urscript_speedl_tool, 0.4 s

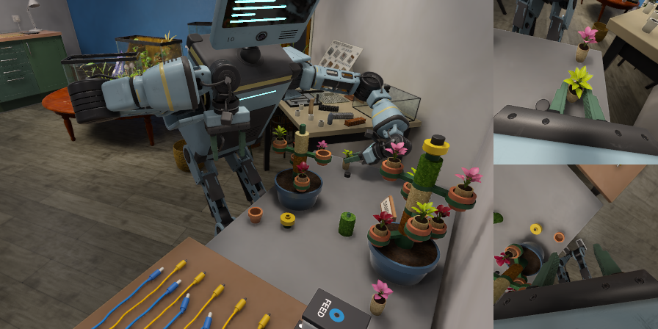R -56 385 725, 1 100 -1, -95 0 -30, 63. L 421 620 1103, -64 56 53, 64 0 77, 28. Base. Camera 1373, -1 50 86, 100 2 0

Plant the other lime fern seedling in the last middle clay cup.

speedl(in_tool([0.000, 0.000, 0.000, 0.00, 0.00, 0.00]), a=5) # right
rq_move(108) # right
speedl(in_tool([0.040, -0.016, -0.028, 0.01, 0.00, -0.01]), a=5) # left
rq_move(192) # left
set_base([0.000, 0.000, 0.000])
